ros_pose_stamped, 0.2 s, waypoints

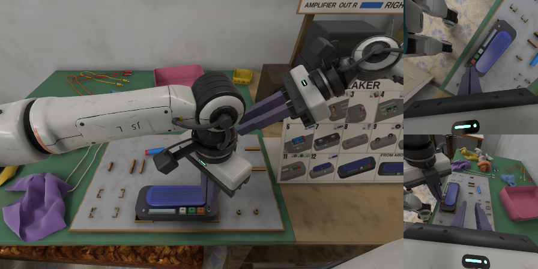R 439 -232 213, 31 71 -63, 93 -37 4, 26. L 337 -114 116, 0 0 -100, 91 40 0, 2. Base. Head -19 45. Camera 146 -27 524, 67 -23 -71, -33 -94 0
right_pose: {position: {x: 0.4394, y: -0.2316, z: 0.2131}, orientation: {x: -0.743, y: -0.513, z: -0.364, w: 0.227}}
right_gripper: {position: 0.0260}
left_pose: {position: {x: 0.3374, y: -0.1139, z: 0.1157}, orientation: {x: -0.545, y: -0.838, z: -0.001, w: 0.000}}
left_gripper: {position: 0.0022}
base: {forward: 0.0000, left: 0.0000, turn_left: 0.000}
head: {pan: -0.339, tilt: 0.786}

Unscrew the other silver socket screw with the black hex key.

right_pose: {position: {x: 0.4397, y: -0.2316, z: 0.2131}, orientation: {x: -0.743, y: -0.513, z: -0.364, w: 0.227}}
left_pose: {position: {x: 0.3385, y: -0.1134, z: 0.1147}, orientation: {x: -0.339, y: -0.941, z: -0.001, w: 0.000}}
left_gripper: {position: 0.0000}
